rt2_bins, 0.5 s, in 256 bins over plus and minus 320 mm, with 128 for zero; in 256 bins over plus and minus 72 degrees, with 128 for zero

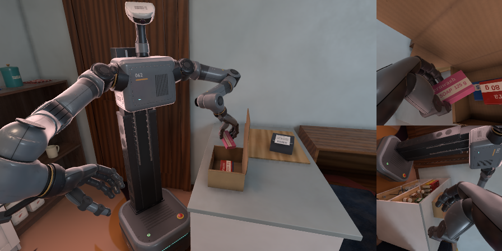R 576 -377 244, 35 56 -75, -85 53 0, 45, tips 17 16 123, 26 78 124, 6 78 124, -15 78 121. L 381 272 159, -21 1 -98, -35 -93 6, 45, tips 17 -15 124, 26 -76 125, 6 -76 125, -15 -76 121. Base. Camera 1007 -453 597, -74 56 -37, 61 79 -1

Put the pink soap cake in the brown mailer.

0 128 128 128 128 128 128 134 128 128 128 128 128 128 128 128 128 128 128 128 153 101 113 122 94 92 176 128 128 128 128 128 128 128 128 128 128 128 128 128 128 128
